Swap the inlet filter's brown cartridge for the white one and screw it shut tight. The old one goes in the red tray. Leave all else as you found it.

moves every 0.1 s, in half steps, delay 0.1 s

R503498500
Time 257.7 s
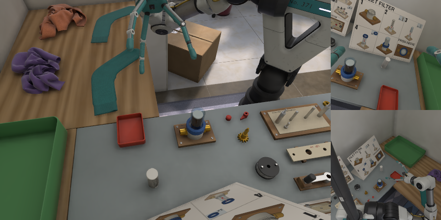C553 R494586359508550414400506495175t500404700i583548700m417548700e497623470

R504498499
R506496498500500497500
R510494493501500494500
R515492487500500490500e493502487
R520492480501500484500e488502479
R527490476502498479500e483502473
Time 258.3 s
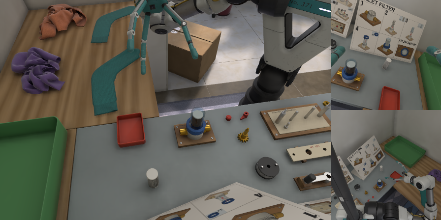C553 R495585358509550414401509495175t500404700i583548700m417548700e496622469

R532488472504498475500e477496472
R537486469506498471500e474492467
R542484465508500467500e470488465
R546484462510500463500e466486460
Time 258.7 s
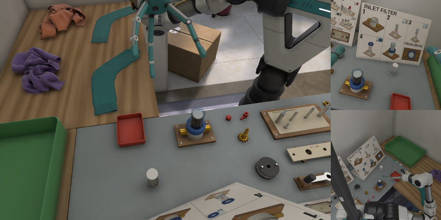C553 R500584353517550415403523494175t500404700i583548700m417548700e491621464

R551484461514502461500e464482457
R555484460519502457500e461480456
R558486464522504455500e463470455
R559488465528506453500e461466456
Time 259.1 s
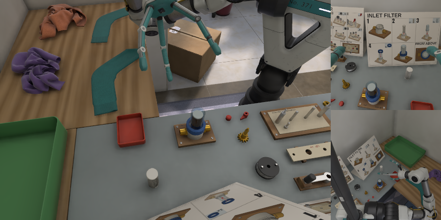C553 R508582347528551419411545498175t500404700i583548700m417548700e484616457

R558490468532508452500e461460456
R558492468537512452500e460456457
R556496472539516452500e465452461
R553500477545520453500
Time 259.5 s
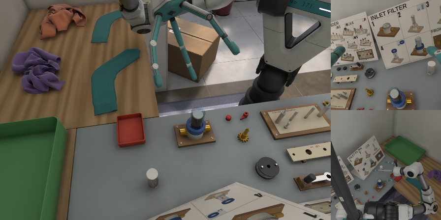C553 R519581342539556427427567512175t500404700i583548700m417548700e476608449

R549504482551526454500
R543506484555530456500e468436479
R535510487556536458500e472430485
R527512490557540459500e477428495
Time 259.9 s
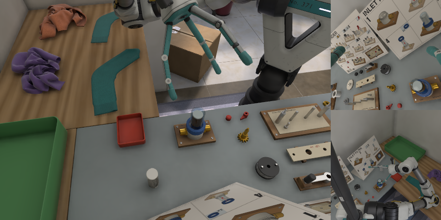C553 R527582339546563438451577541175t500404700i583548700m417548700e470598443

R521514495558546461500e481430501
R513516498561550461500e483428507
R506518501559556463500e489430515
R498518504559558465500e491434519
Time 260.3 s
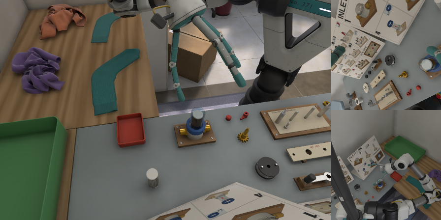C553 R530586338548571448484565574175t500404700i583548700m417548700e466585440

R492518506557562466500e496436525
R487518507556564468500e498438528
R483518507552564470500e502440533
R480516510551564471500e503448532
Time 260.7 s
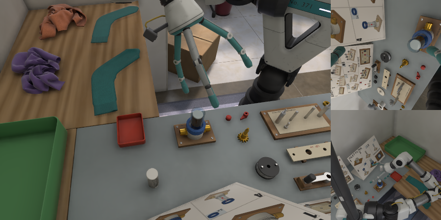C553 R529589339547577457525535590175t500404700i583548700m417548700e464574442

R477512509546564472500e506454533
R475512510543564474500e507462534
R475512510541560475500e507468534
R477510512537558476500e509472530
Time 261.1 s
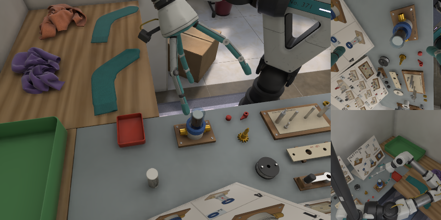C553 R525593341545580462561503579175t500404700i583548700m417548700e465566447

R477508509534554478500e509474533
R477506509530550481500e509478533
R480506510526546481500e510480527
R484506509523540484500e509486526
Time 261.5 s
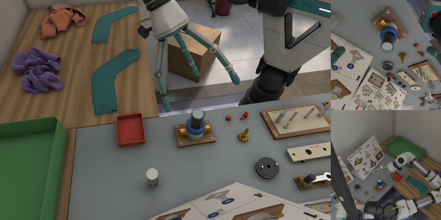C553 R520595343545582464582479554175t500404700i583548700m417548700e466561451

R486504508520534486500e507494520
R489502505516528488500e506494518
R491502504513522491500
R495500503510518493500
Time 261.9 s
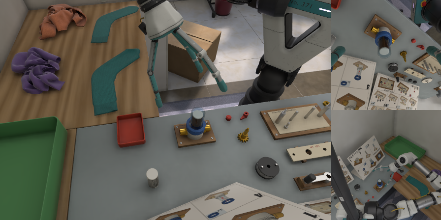C553 R517596344545582464588466532175t500404700i583548700m417548700e467559454

hold
R501498502503506498500
hold
hold
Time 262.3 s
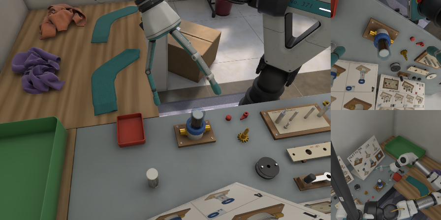C553 R516596345545582464589461523175t500404700i583548700m417548700e468559455

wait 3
R504496499
hold
hold
R510502497503504505500t500505500i495497500m505497500
R513506493507506507500t500511500i491495500m509495500
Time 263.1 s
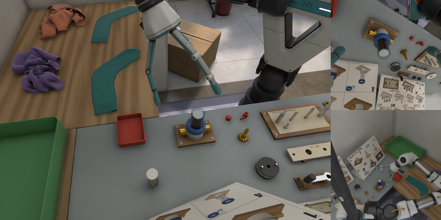C553 R516596345545582464589461523175t500404700i583548700m417548700e468558455

R516510491513508511500t500512500i490494500m510494500
R516512491513510511500t500511500i491495500m509495500
R516512491514512512500t500511500i490495500m510495500
R516512491512512513500t500511500i491495500m509495500
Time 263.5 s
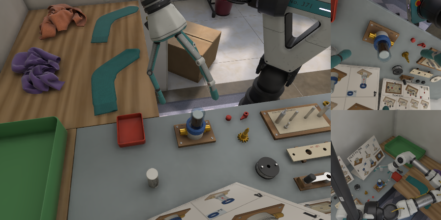C553 R518598344539586467592464516151t500418700i571541700m429541700e466557450

R515512490512512513500t500511500i491494500m509494500
R515514490513510511500t500511500i491494500m509494500
R514514492513510511500t500511500i490494500m509494500e494478465
R514516492513512511500t500511500i490495500m510495500
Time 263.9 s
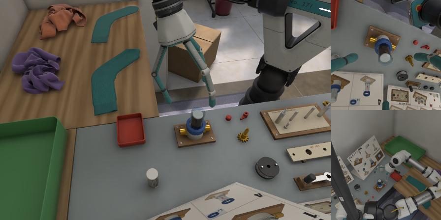C553 R519601342531591472595470508122t500433700i559534700m441534700e465554443

R514514492514512512500t500511500i490495500m510495500
R514514492514512512500t500511500i490494500m510495500
R514516492514510512500t500512500i490494500m510494500
R513516493514510512500t500500499i497498500m503498500
